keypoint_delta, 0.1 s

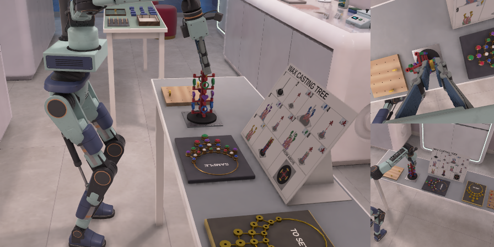R 87 440 1379, 27 96 6, 18 1 -98, 15. Base. Camera 658, 1 43 90, 100 -3 0

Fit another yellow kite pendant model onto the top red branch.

R498493500 B500500500
